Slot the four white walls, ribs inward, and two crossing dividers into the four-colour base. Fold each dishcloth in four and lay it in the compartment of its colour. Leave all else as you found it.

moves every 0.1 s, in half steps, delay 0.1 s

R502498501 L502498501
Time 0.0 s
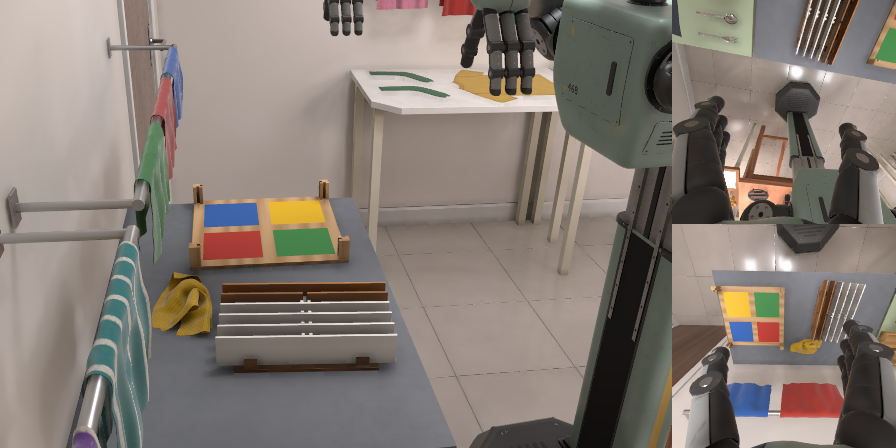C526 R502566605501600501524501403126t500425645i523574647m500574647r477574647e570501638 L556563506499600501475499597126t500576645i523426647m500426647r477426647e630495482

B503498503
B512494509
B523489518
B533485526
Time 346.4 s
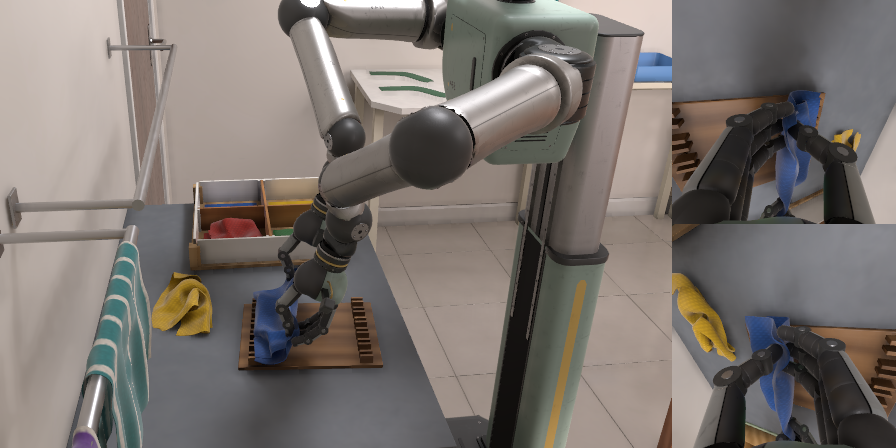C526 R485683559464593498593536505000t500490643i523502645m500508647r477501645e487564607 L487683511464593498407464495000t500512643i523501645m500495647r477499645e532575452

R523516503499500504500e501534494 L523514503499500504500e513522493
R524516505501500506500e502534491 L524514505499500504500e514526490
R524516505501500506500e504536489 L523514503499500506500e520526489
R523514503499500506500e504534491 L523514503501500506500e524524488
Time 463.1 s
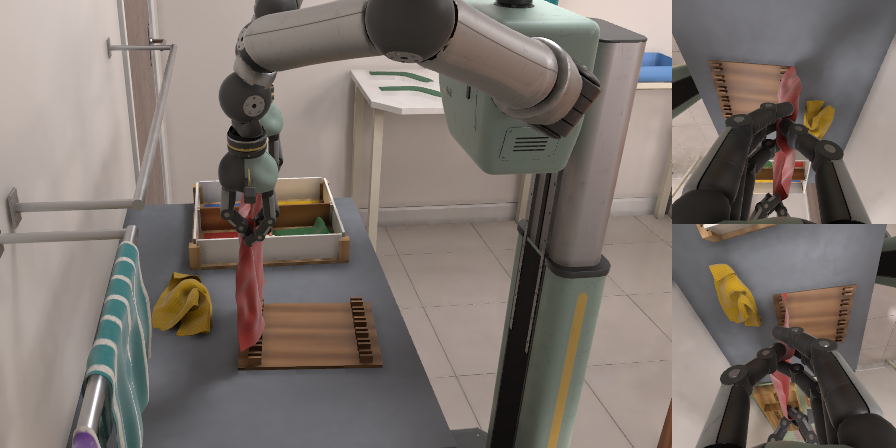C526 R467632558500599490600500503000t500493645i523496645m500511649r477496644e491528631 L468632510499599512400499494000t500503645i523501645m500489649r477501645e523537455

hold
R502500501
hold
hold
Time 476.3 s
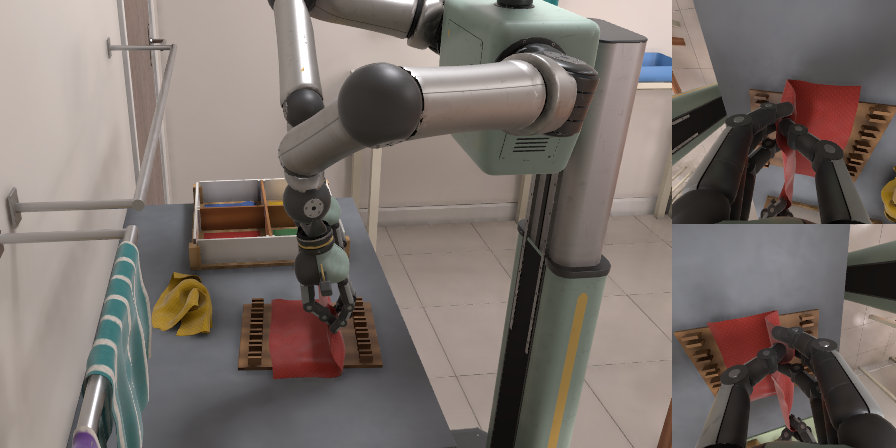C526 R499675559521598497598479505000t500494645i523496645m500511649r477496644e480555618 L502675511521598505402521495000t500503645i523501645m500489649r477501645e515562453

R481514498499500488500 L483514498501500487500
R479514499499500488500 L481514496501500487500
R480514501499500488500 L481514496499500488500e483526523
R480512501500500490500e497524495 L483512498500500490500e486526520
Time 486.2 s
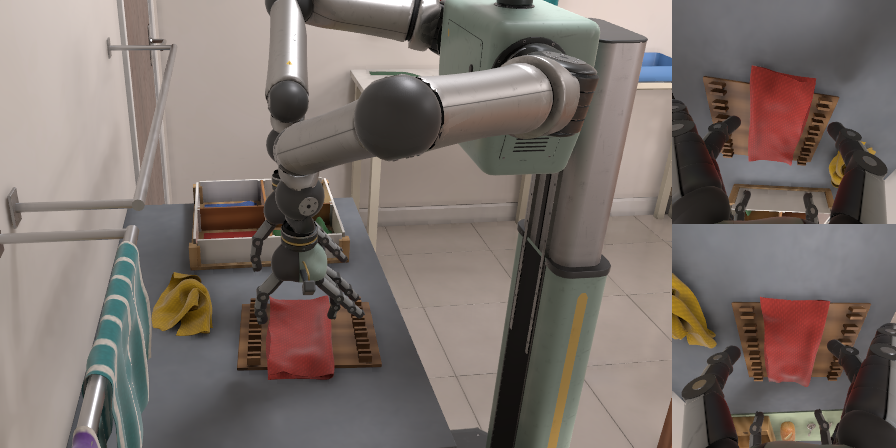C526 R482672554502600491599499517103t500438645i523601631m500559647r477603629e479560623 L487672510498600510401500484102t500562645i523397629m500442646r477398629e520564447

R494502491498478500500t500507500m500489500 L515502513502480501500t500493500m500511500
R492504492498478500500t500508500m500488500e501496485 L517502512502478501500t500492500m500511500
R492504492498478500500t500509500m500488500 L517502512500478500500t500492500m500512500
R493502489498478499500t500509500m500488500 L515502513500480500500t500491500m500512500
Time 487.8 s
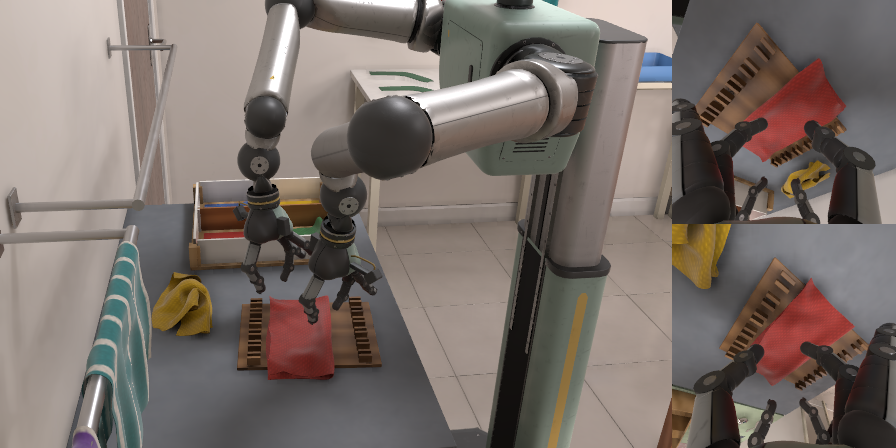C526 R475677544511599491566500575042t500468645i523600631m500527646r477603629e480560610 L499675520489599509434500425042t500532645i523401632m500473646r477398629e518570449

R504508489500480498500i500503497 L506508515500480502500t500498500i500496497m500499500r500499499
R504510489498478499500 L503508514500478502500r500499499e485506516
R504510489498478499500 L501508514500478502500i500497497e486506518
R504510489500480498500i500504496 L502510516500480502500i500499499e487512515
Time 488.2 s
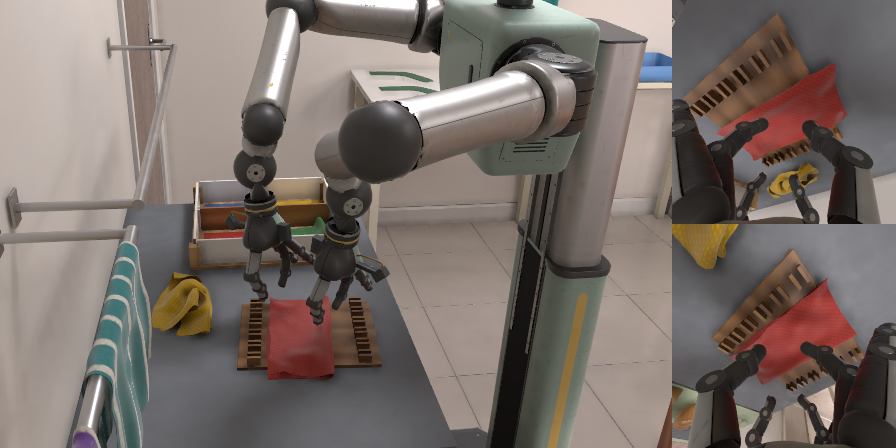C526 R475678541513599492555499584039t500470645i523600632m500527646r477603629e481560606 L500677522487599508445499416039t500531645i523399631m500474646r477398630e515573452

R504508491500480498500e504518481 L503510514500480502500e489512515
R505508488498478499500i500503498e503524485 L503510514501478504500
R506510490500480498500 L503510514501478504500
R502506489500480500500 L502506516500480502500
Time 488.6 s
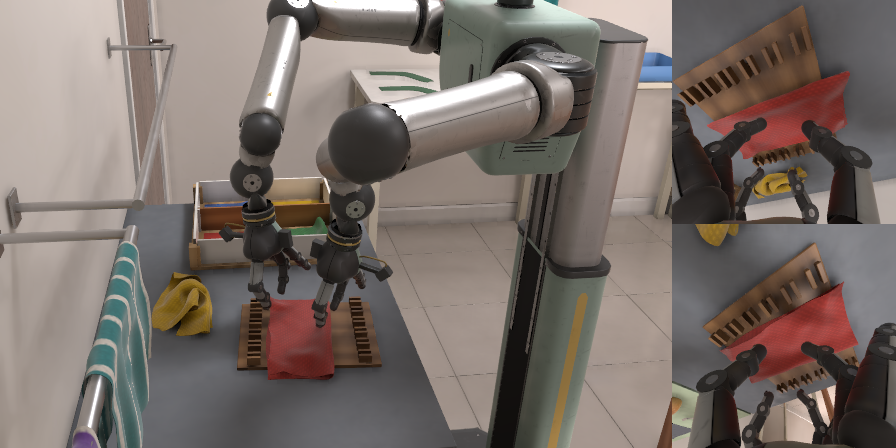C526 R476681538517598494538499593039t500470645i523600631m500528646r477602630e482564601 L500680525484599506462499407040t500530645i523397629m500472646r477399630e512575456

R505510488498478499500e506526480 L503510514500480502500
R505510488498478499500e503526485 L503510514500478502500
R504510489500478498500e505520476 L501510514500478502500
R504510489500480498500e505522476 L501508514500480502500
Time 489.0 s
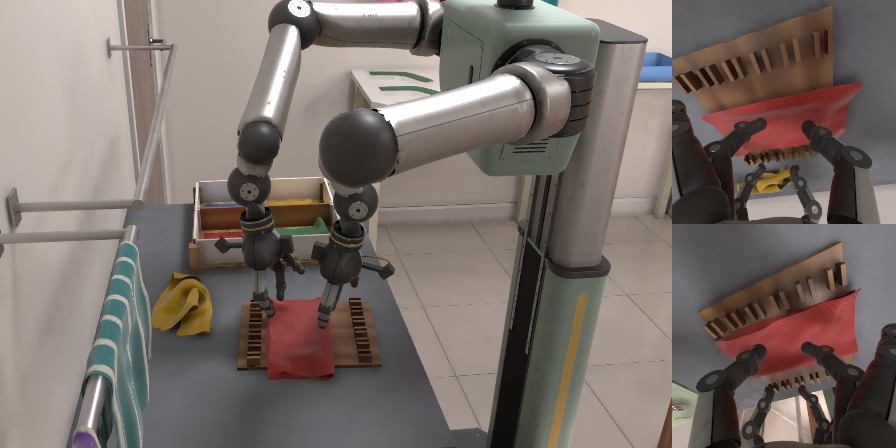C526 R476684536519598496522500597039t500470645i523602629m500528646r477602630e483567597 L500682528482598504478500402040t500530645i523397629m500472646r477399630e510578460

R504512491500480498500e508532482 L503512514500480502500
R506516490500480498500e507532478 L501516514501480504500
R506522490500482500500e509536477 L499522513501482504500
R507526494500484500500e508540480 L498526509499484502500
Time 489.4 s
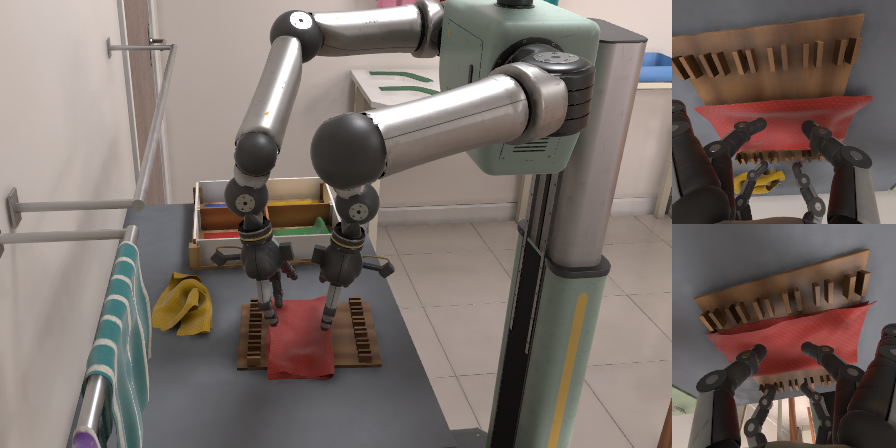C526 R477686533521598499509500600039t500471645i523602629m500528646r477602630e484572593 L500685530480598502491500400040t500530645i523397629m500472646r477399630e507581465

R505526497500486498500e508538480 L499526506499486502500
R504520499500490500500e506530484 L499522506500490502500
R506516501500492500500e505524486 L499516504500492502500
R504512499500494500500e508518490 L501510504
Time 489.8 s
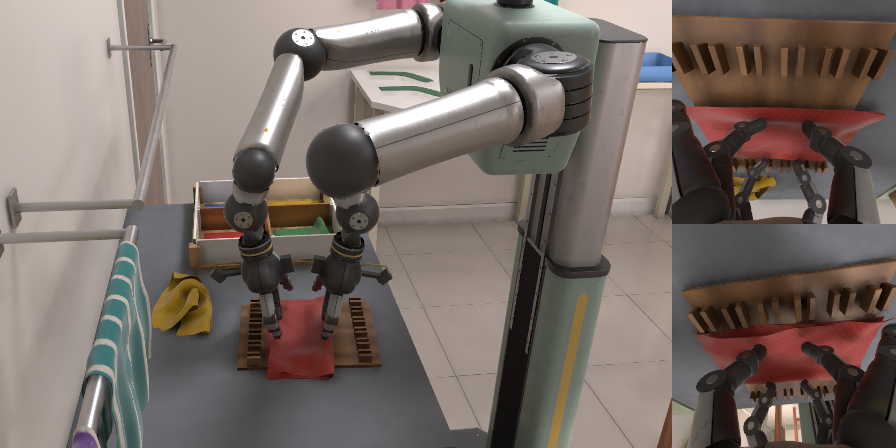C526 R477692532522597501497499600039t500471645i523602629m500528646r477602630e486580589 L499691532478598499503500400040t500530645i523397629m500472646r477399630e506586469

R502508501e504516491 L501506504500498500500
L500502502500498500500
R502498501500500500500
hold
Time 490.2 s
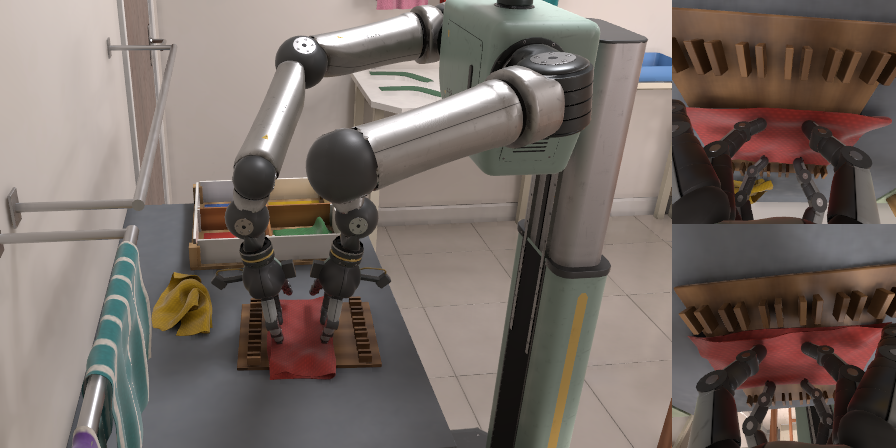C526 R478695531522597502493499600039t500471645i523602629m500528646r477602630e487582588 L499693532478598498507500400040t500530645i523397629m500472646r477399630e506588470

hold
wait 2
L499498504
hold
hold
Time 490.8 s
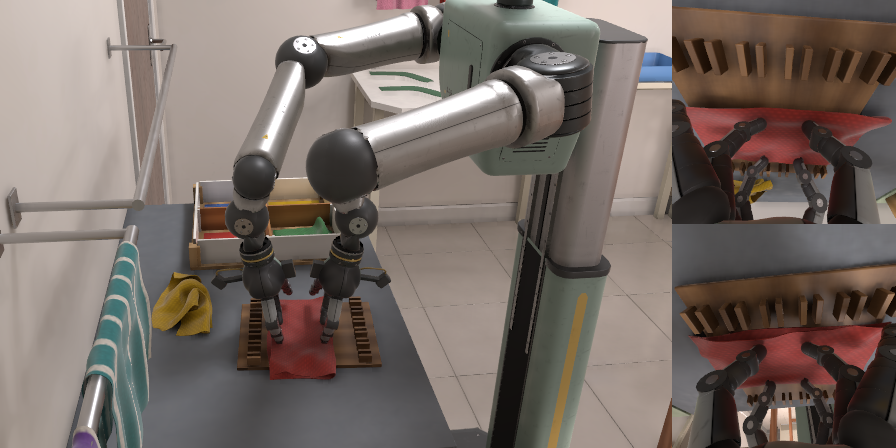C526 R478694531522597502493499600039t500471645i523602629m500528646r477602630e487582588 L499693532478597498507500400040t500530645i523397629m500472646r477399630e506588470

hold
R503500503
R503502503 L500500502
R503504503 L500502502
R502504501 L502504501
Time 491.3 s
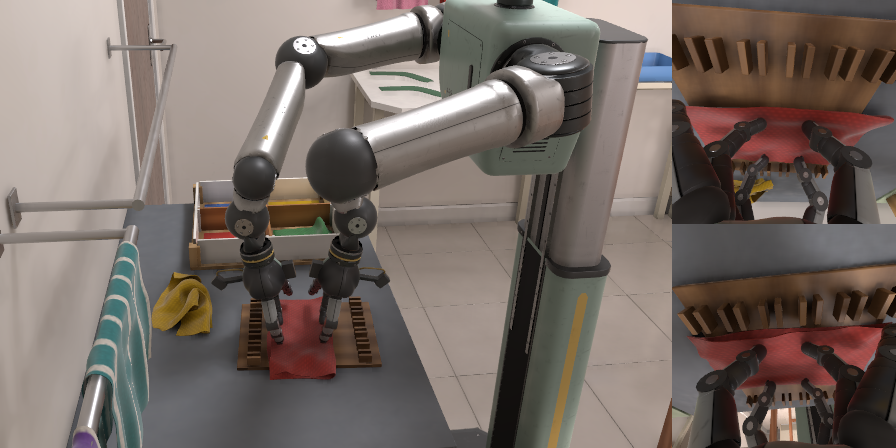C526 R478695531522597502493499600039t500471645i523602629m500528646r477602630e487582588 L498693532478597498507500400040t500530645i523397629m500472646r477399630e506588470

R502504501 L502504501
R503504503 L500502502
R503504503t500499500 L500502502
hold
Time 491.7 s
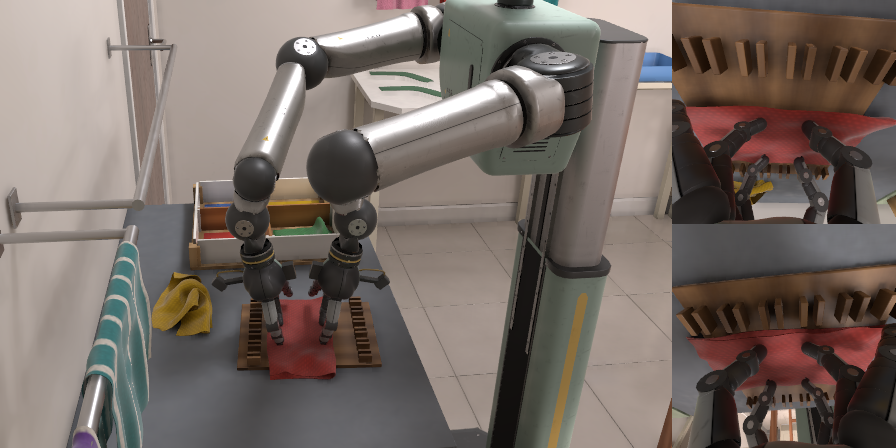C526 R478695531522597502493499600039t500471645i523602629m500528646r477602630e487583588 L498694532478597498507500400040t500530645i523397629m500472646r477399630e506588470

L500502500m500499501
hold
Rm500500501
hold
Rt500499501
Lt500499500
hold
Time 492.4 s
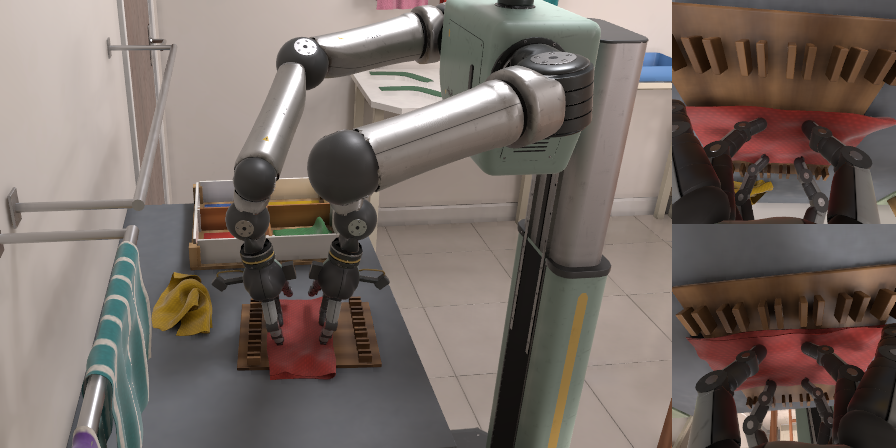C526 R478695531522597502493499600039t500471645i523602629m500528647r477602630e487583588 L498694532478597499507500400040t500530645i523397629m500473646r477399630e506588469

hold
Rt500503500m500496500 Lt500496500m500503501
Rt500505500m500495500 L500504502t500495500m500504501
Rm500494500 Lt500495500m500504500
Rt500505500m500495500 L502504500t500495500m500505500
Rt500505500m500495500 Lt500495500m500505500
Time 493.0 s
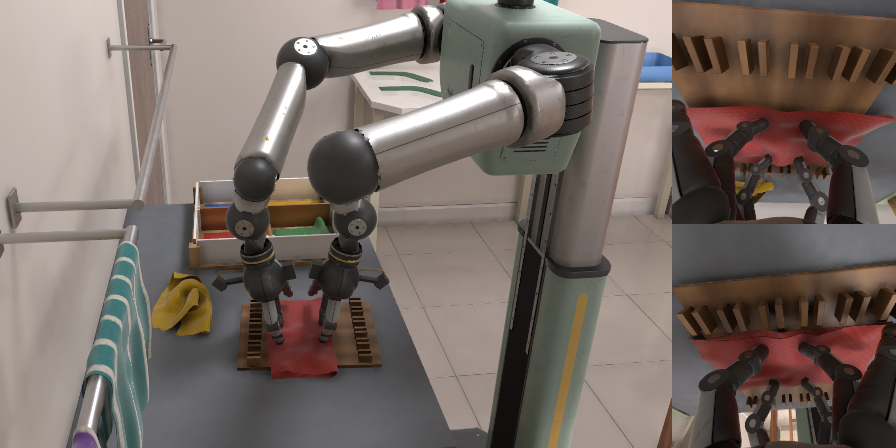C526 R478695531522597502493500600032t500474645i523602629m500524647r477602630e487583588 L498694532478597499507500400033t500526645i523397629m500475646r477399630e506588470

Rt500505500m500495500 Lt500495500
Rt500505500m500495500 Lt500495500m500504500
Rt500505500m500495500 L502502501t500494500m500504501
Rt500505500m500495500 Lm500504501
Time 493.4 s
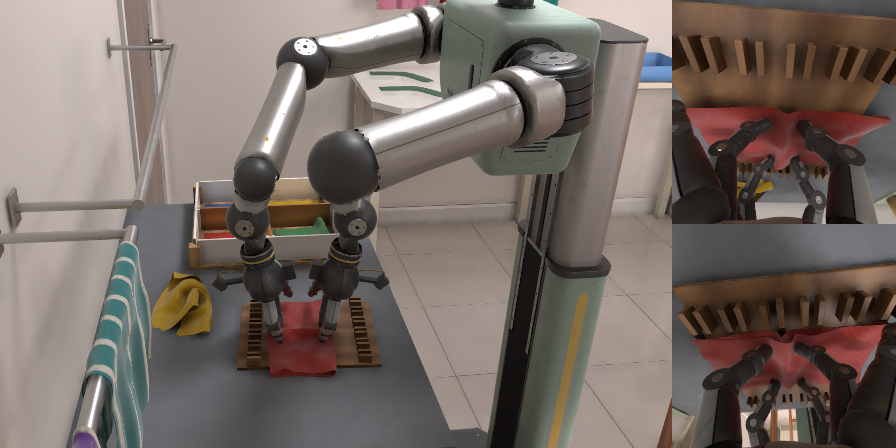C526 R478695531522597502493500600023t500478645i523602629m500519647r477602630e487583588 L498694532478597498507500400026t500523645i523397629m500479646r477399630e506588470

Rt500505500m500495500 L502504501t500494500m500505500
Rt500505500m500495500 Lt500494500m500506500
Rt500505500m500495500 L502504500t500494500
Rm500495500 Lt500494500m500505500
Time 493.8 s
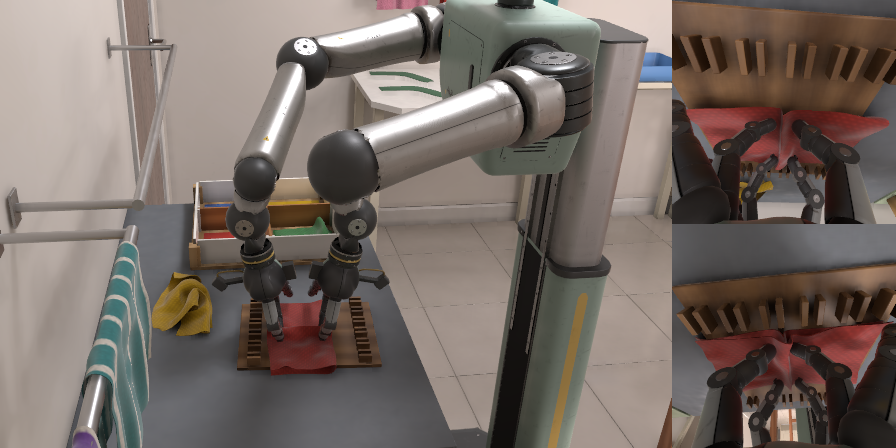C526 R478695531522597502493500600013t500482645i523602629m500513647r477602630e487583588 L498694532478597498507500400015t500517645i523397629m500484647r477399630e506588470

Rt500505500m500495500 Lt500494500m500505500
Rm500495500 Lt500494500m500505500
Rt500505500m500494500 Lt500494499m500505500
Rt500499500m500494500 L503504503t500493499m500506500
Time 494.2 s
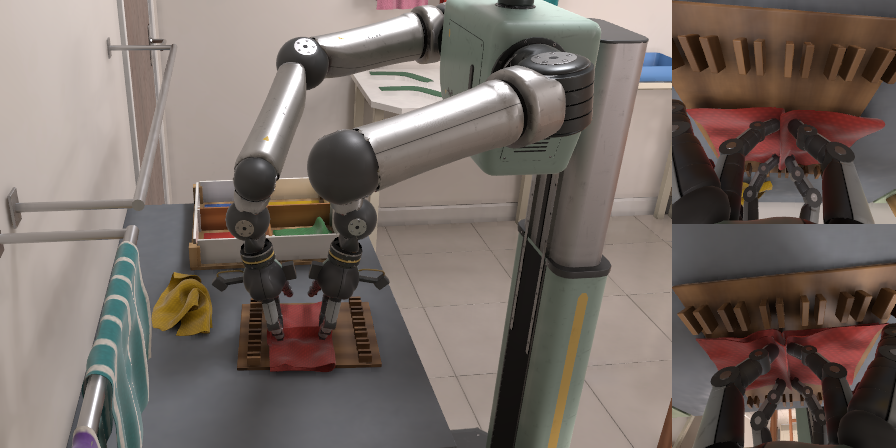C526 R478695531522597502493500600007t500485645i523602629m500510647r477602630e487583588 L498694532478597498507500400007t500513646i523397629m500489647r477399630e506588470

Rt500499500m500493500 Lt500493499
Rt500504499m500494498 L503504503t500496498m500504498
Rt500509497i500496503m500490495r500499501 Lt500492497i500503502m500510496r500501500
Rt500512496i500494505m500486493r500495504 L502504501t500489495i500506505m500515493r500504503
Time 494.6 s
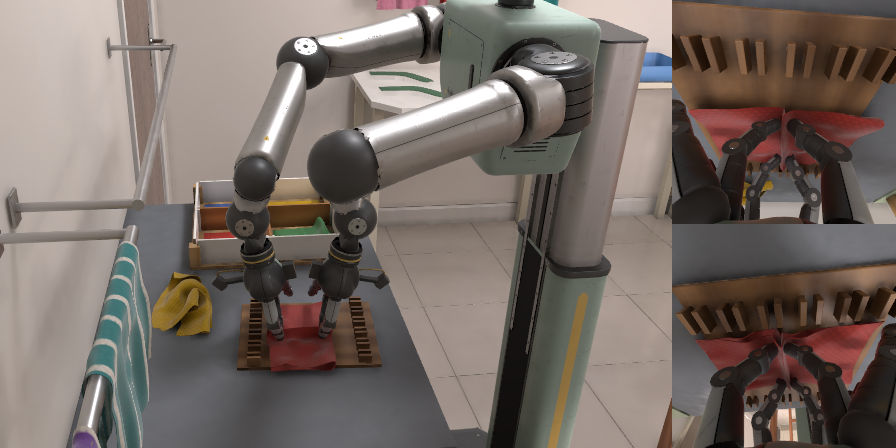C526 R478695531522597502493499600004t500484645i523602629m500506647r477602630e487583588 L498694532478597498507500400004t500512646i523397629m500491647r477399630e506588470

Ri500494505r500492506 Lt500488495i500506505m500514494r500507505
Ri500494505r500493506 Li500506505r500506504
Ri500494505r500493505 Li500506505r500503503
Ri500493505r500493504 Li500507505r500501501
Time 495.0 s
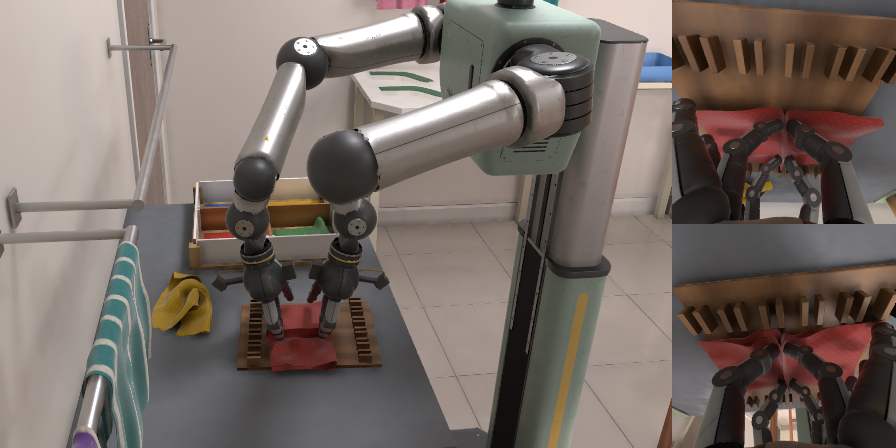C526 R478695531522597502493499600002t500486645i523596635m500506647r477595636e487583588 L498694532478597498507500400001t500511645i523404634m500492646r477409639e506588470

Ri500493504r500493504 L503504503i500507504
Ri500494504r500493504 Li500507504r500501500
Ri500493504r500493504 Li500507504
Ri500493504r500493504 Li500507504r500501500
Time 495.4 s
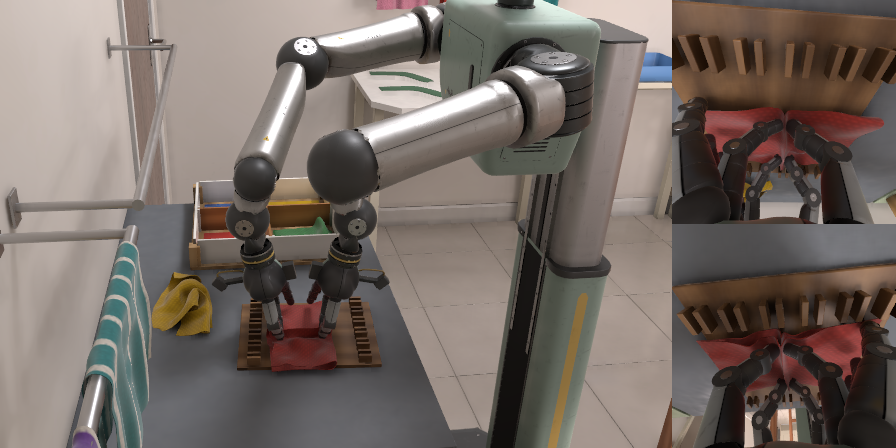C526 R478695531522597502493499600002t500486645i523588640m500506647r477586641e487583588 L498694532478597498507500400001t500511645i523413640m500492646r477412640e506588470

Ri500496502 Li500507504r500505503
Ri500497502r500496502 Li500506503r500507504
Ri500497501
R503500503 L503502503
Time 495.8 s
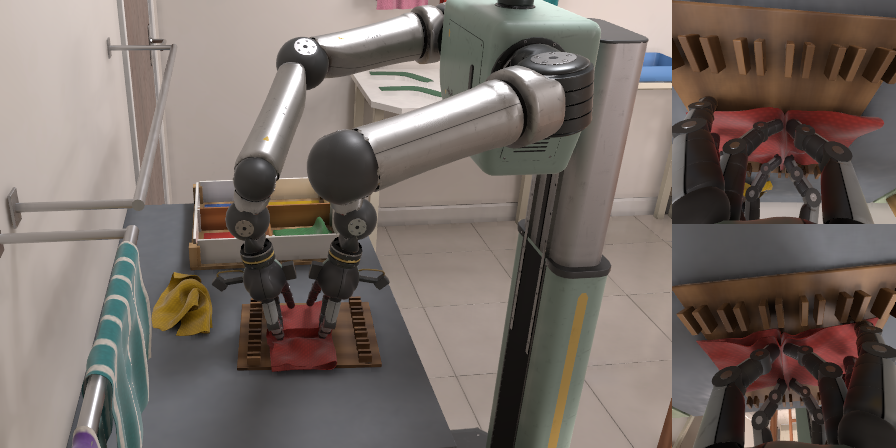C526 R478695531522597502493499600002t500486645i523584643m500506647r477579645e487583588 L498694532478597498507500400001t500511645i523420644m500492646r477417643e506588470

R503496503i500498501 L503496503i500502501r500502501
R500490502i500496502r500499500 L503490503
R500482502 L502482501
R502474501500500498500 L502474501500500502500t500492497m500510496r500501500
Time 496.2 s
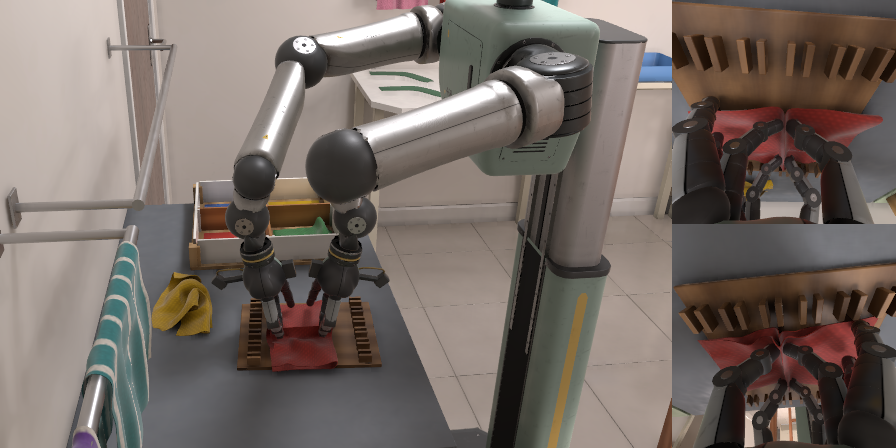C526 R478694531522597502493499600002t500487645i523581644m500506647r477578645e487582588 L498693532478598498507500400001t500511645i523422645m500492646r477419644e506588470

R502468501 L502470501t500494498i500497498m500506498r500499499
R502462501i500499500 L501464504i500494497r500497498
R503458503500500498500 L501458504499500502500i500493496r500495497
R501456504 L500456502i500494497r500495497
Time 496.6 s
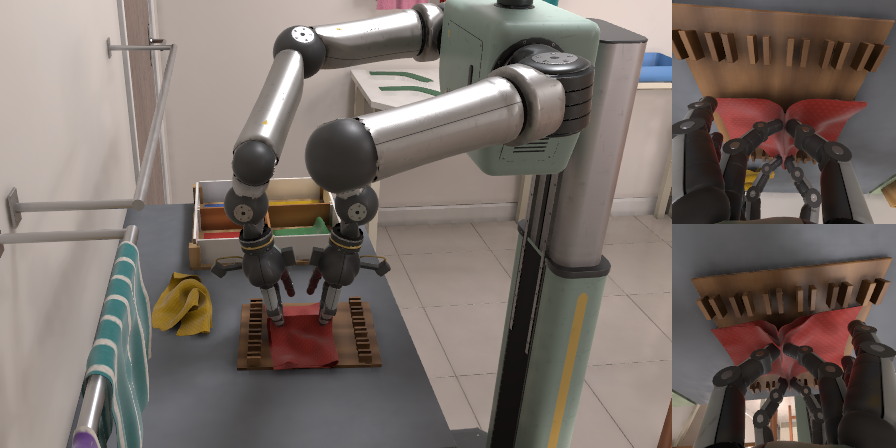C526 R478687531523597502493499600002t500487645i523578645m500506647r477578645e485578590 L498685532477597499507500400001t500511646i523418643m500492647r477418643e505584469

R501456504 L500456502i500495497r500496498
R501456504 L499456504r500497498e492456502
R502454501 L501456504e492444510
R501454504 L501456504500500502500e494446510
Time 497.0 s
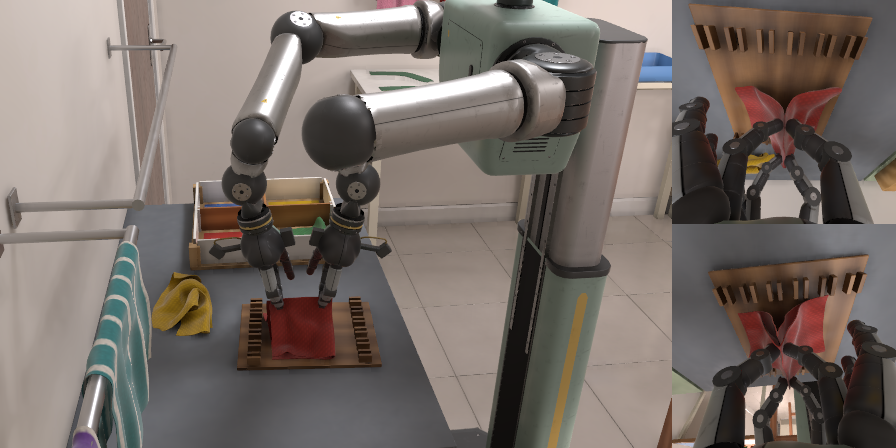C526 R478677531524597502493500600002t500487645i523578645m500506647r477578645e484572592 L498676532476597498507500400001t500511646i523413640m500492647r477413640e504576469

R499454504 L499454504e500454502
R499456506500498500500 L497456507r500499500e501456506
R498458509500498502500 L496458509e500446516
R495458514500498502500 L493458514500498500500e500446518
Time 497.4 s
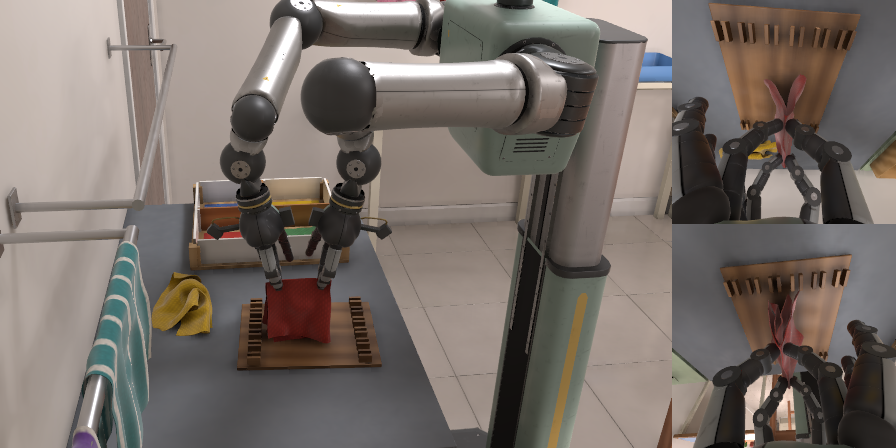C526 R478669532524597502493500600002t500487645i523578645m500506647r477578645e484565594 L497667533475597499507501400001t500511646i523412640m500492647r477412640e504565471

R490460519500498502500 L488460519500496502500
R487466524500498502500 L488466526
R484470526502496501500 L484472528500496502500
R483476531502496501500 L481476531501496504500
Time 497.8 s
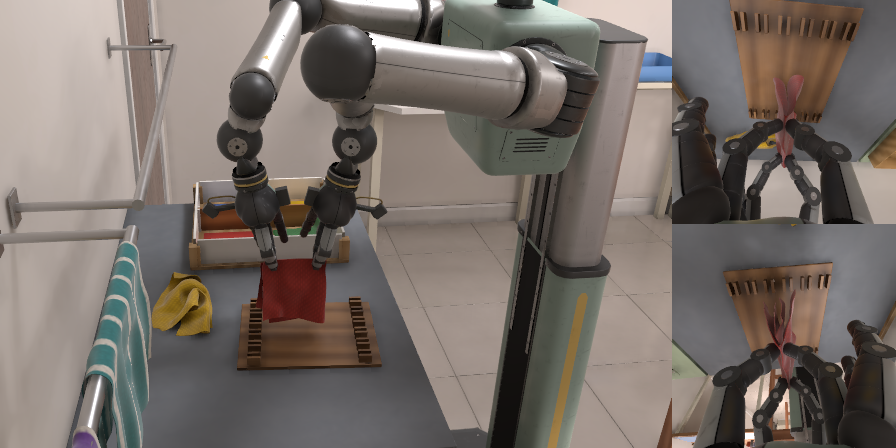C526 R475659536522598503491499600002t500487645i523578645m500506647r477578645e483559598 L494658538474597499509501400001t500511646i523412640m500492647r477412640e504555475

R481478533503496503500 L480480536503496503500
R482482535503496503500 L480484538503496503500e494482528
R479486534503496503500 L480488538503496503500e495472540
R479488534503496503500 L480488536503496503500e497474540
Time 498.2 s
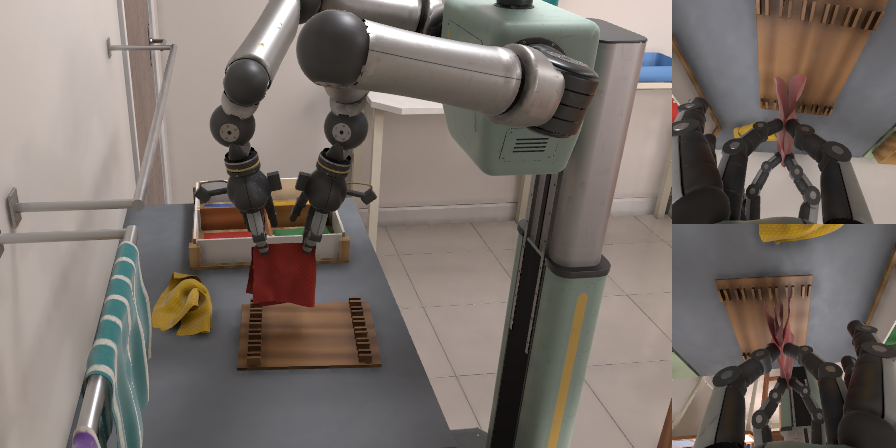C526 R470655543520598506488497599002t500487645i523578645m500506647r477578645e483555602 L489655545472596500512503401001t500511646i523412640m500492647r477412640e502552481

R481492533503494503500 L480490538503496503500e495488532
R482492535 L478492538503494503500
R481492533502496501500 L478492538
R479492534503494503500 L478492538502496501500
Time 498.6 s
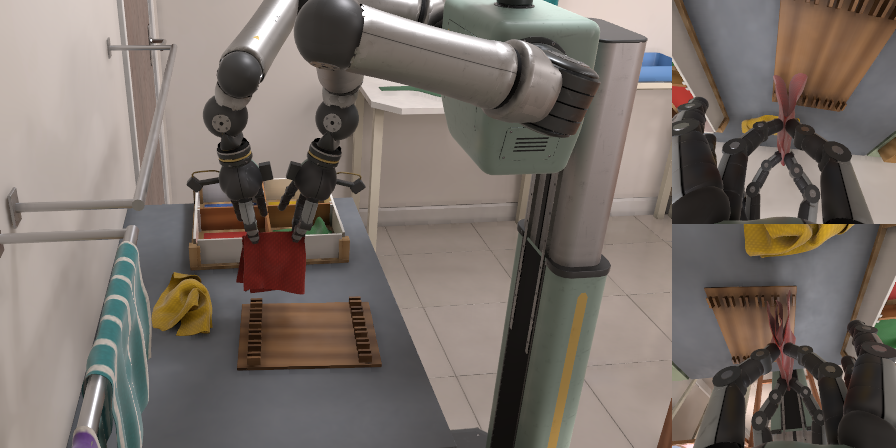C526 R465654550518598508485495599002t500487645i523578645m500506647r477578645e483552606 L484653553470595500516505401001t500511646i523412640m500492647r477412640e501548490

R479492534503494503500 L480492536503494503500
R481492533503496503500 L480492536503494503500
R481490533503496503500 L480492538503496503500
R480490536503496503500 L480492538503496503500
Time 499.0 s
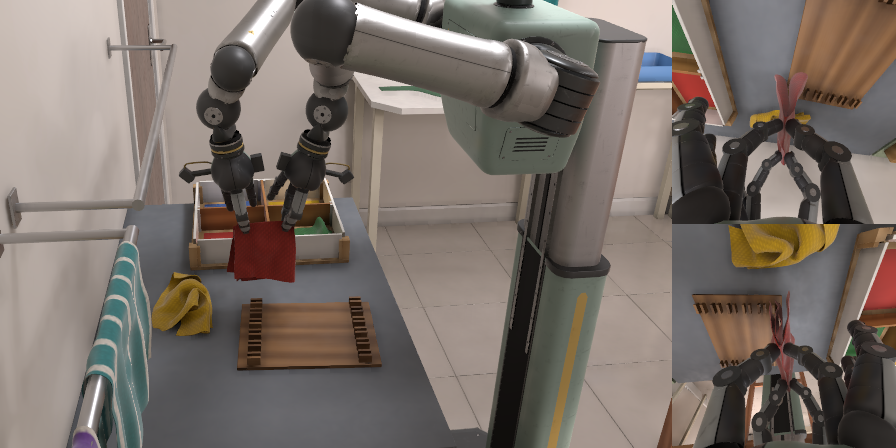C526 R460652557515598511481492598002t500487645i523578645m500506647r477578645e483549609 L479651561468595501519507402001t500511646i523412640m500492647r477412640e499549496

R479492534503496503500 L480492538503496503500
R479492532503494503500 L478492536503496503500e499498531
R479492534503494503500 L478492536503496503500
R479492534503496503500 L478490536503496503500
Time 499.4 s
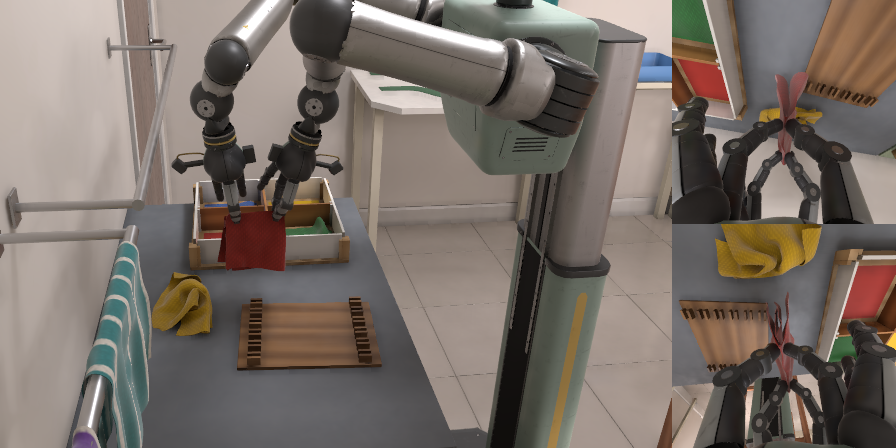C526 R455651564513598513478490597001t500487645i523578645m500506647r477578645e483547612 L474650568467594501522509403001t500511646i523412640m500492647r477412640e499549503

R481492533501496504500 L480492536503496503500
R481492533503496503500 L480492536503496503500
R481492531503496503500 L482492535503494503500
R482490529502494501500 L481492533503494503500
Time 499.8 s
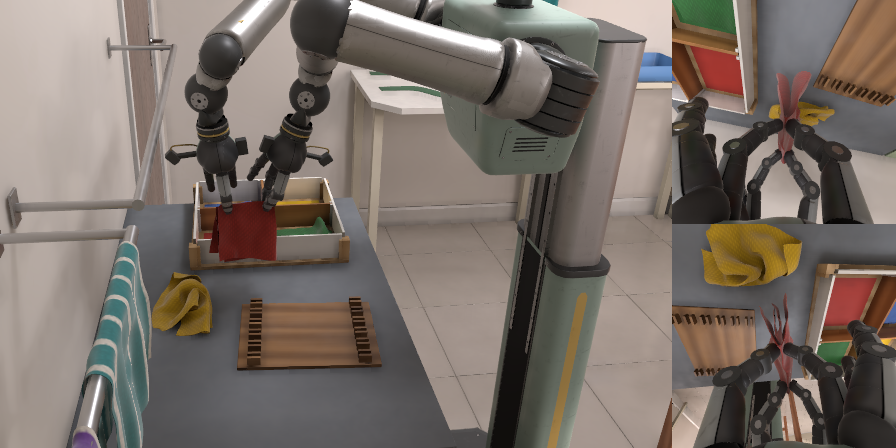C526 R450650571510598515475488596001t500487645i523578645m500506647r477578645e483545616 L469648576465594502525511404001t500511646i523412640m500492647r477412640e499550510

R484492526502496501500 L483492531503496503500
R487494524503496503500 L486494526
R490494519 L489494521500498502500
R493494514500498502500 L493494514500498502500
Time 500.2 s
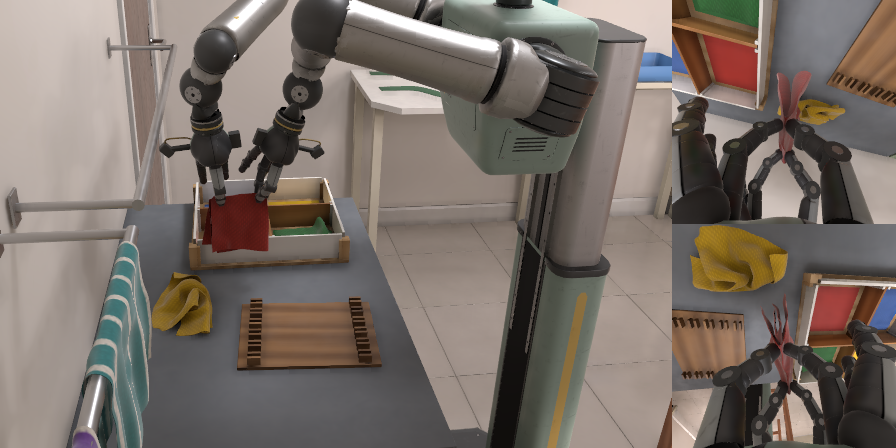C526 R446648577508598516472486595001t500487645i523578645m500506647r477578645e483544618 L464647583463593502528513405001t500511646i523412640m500492647r477412640e499551516

R494496510 L496496509
R499498504 L499498504502500501500
R502498500
L501498498
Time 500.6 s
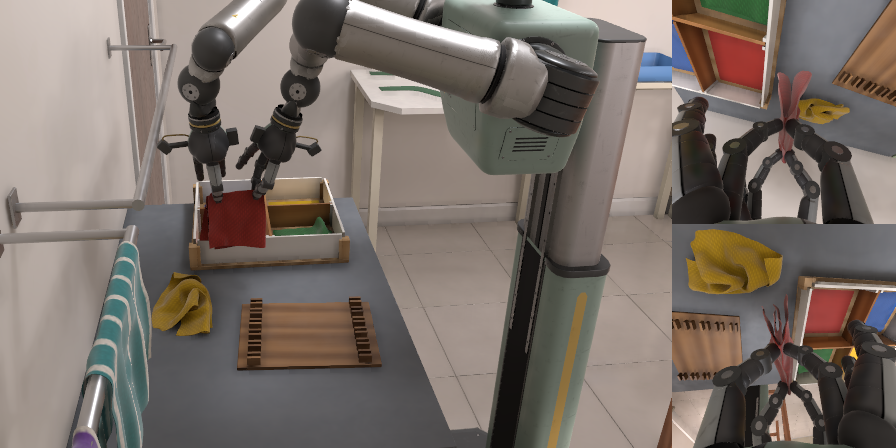C526 R444648580507598516471486595001t500487645i523578645m500506647r477578645e483543619 L463647586462593502529514405001t500511646i523412640m500492647r477412640e499551518

hold
hold
hold
hold
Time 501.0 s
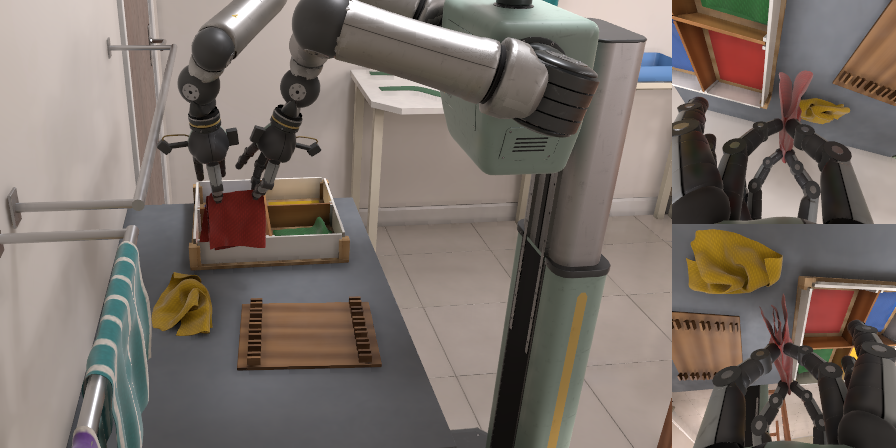C526 R444648580507598517471486595001t500487645i523578645m500506647r477578645e483543619 L463647586462592503528514405001t500511646i523412640m500492647r477412640e499551518

R503498497 L503498497
L505498495
hold
hold
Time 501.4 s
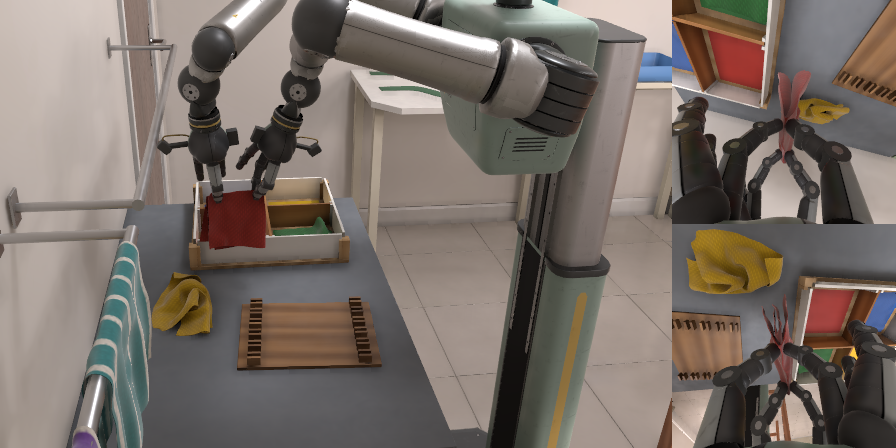C526 R444648580507598517471486595001t500487645i523578645m500506647r477578645e483543619 L463647586462592503528514405001t500511646i523412640m500492647r477412640e499551518

L502498500
hold
B501493495
B503480484
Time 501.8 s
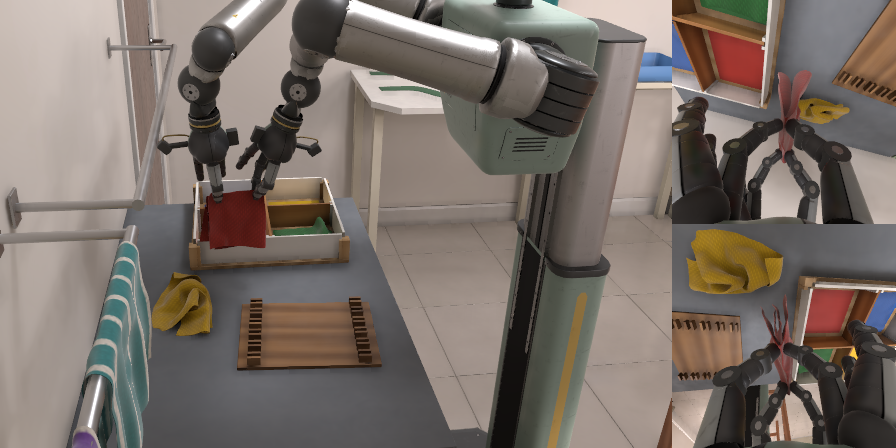C526 R444648580507598517471486595001t500487645i523578645m500506647r477578645e483543619 L463646586462592503528514405001t500511646i523412640m500492647r477412640e499551518

B505466473
R499500515 B506457466
B506456466
L503500503498498500500 B505463471
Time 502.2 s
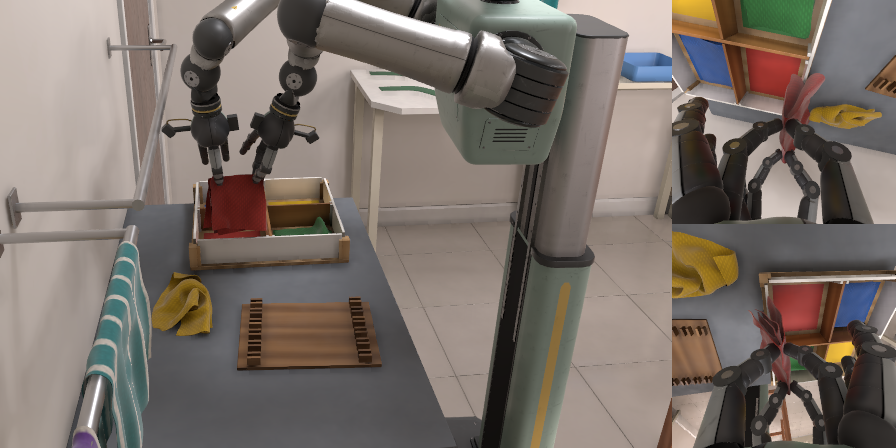C526 R441648607509598516479486597001t500487645i523578645m500506647r477578645e484543640 L460647612462593506520514403001t500511646i523412640m500492647r477412640e492551537

B503477482
hold
R505494476
hold
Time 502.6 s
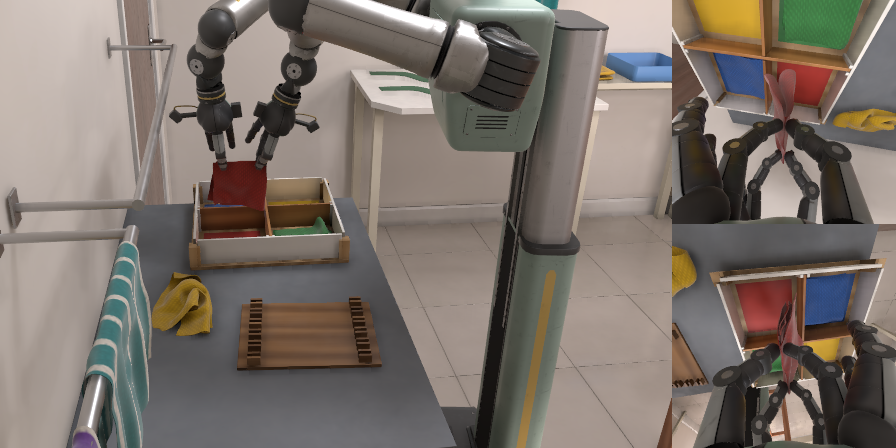C526 R441647623509598515484487598001t500487645i523578645m500506647r477578645e485543656 L460647626462592506517514402001t500511646i523412640m500492647r477412640e487551553

L501500504
hold
hold
hold
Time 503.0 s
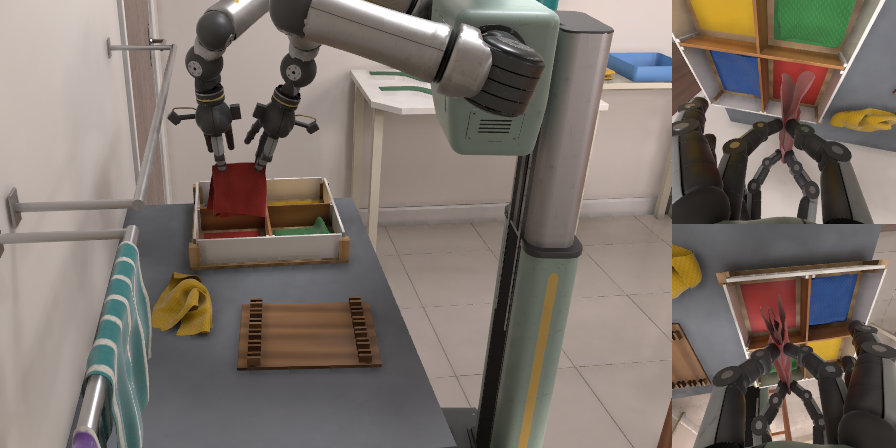C526 R441647621509598516484486598001t500487645i523578645m500506647r477578645e485544655 L460647624463592507517514402001t500511646i523412640m500492647r477412640e487551553

hold
hold
hold
hold
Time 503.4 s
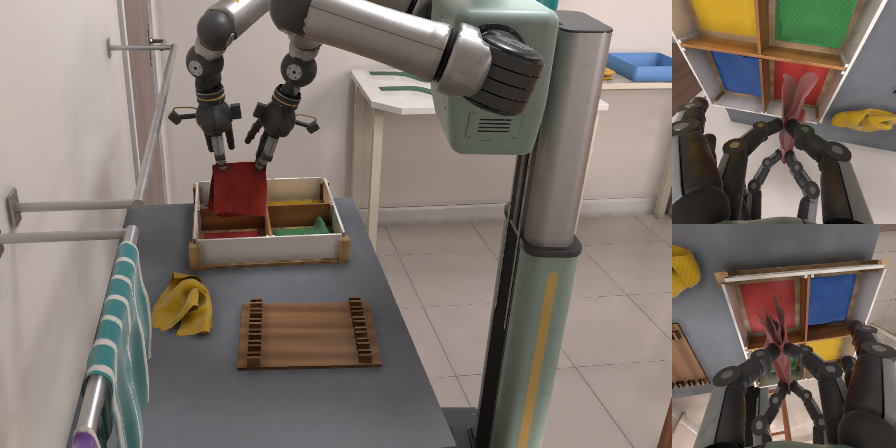C526 R441647621509598516484486598001t500487645i523578645m500506647r477578645e485543656 L460647625462592507517514402001t500511646i523412640m500492647r477412640e487551554

hold
hold
hold
hold
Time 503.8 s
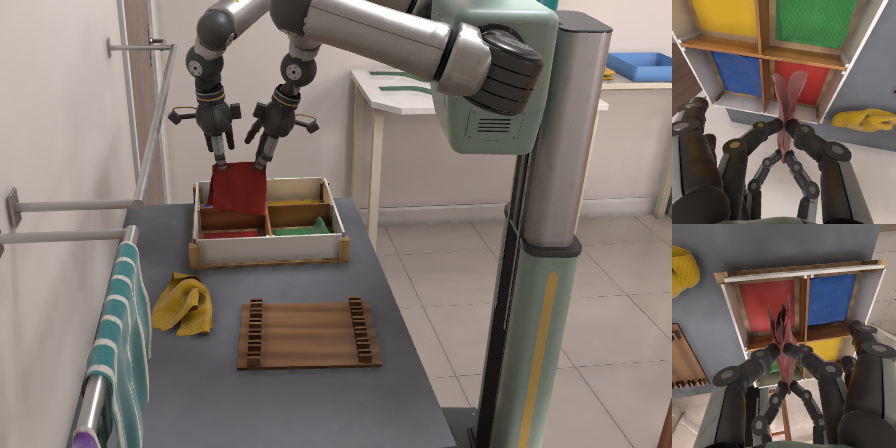C526 R441648622509598515484486598001t500487645i523578645m500506647r477578645e485543656 L460647625463592507517514402001t500511646i523412640m500492647r477412640e487551554

hold
hold
hold
hold
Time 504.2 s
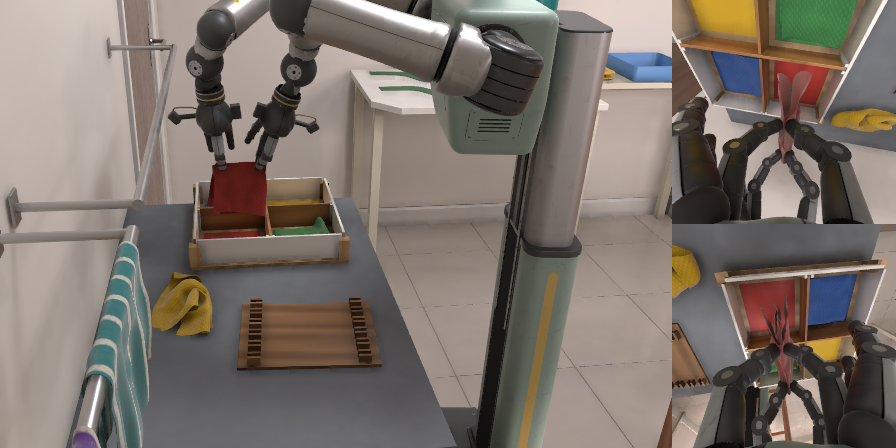C526 R441647621509598516484486598001t500487645i523578645m500506647r477578645e485543656 L460647625463592507517514402001t500511646i523412640m500492647r477412640e487551554

hold
hold
hold
hold
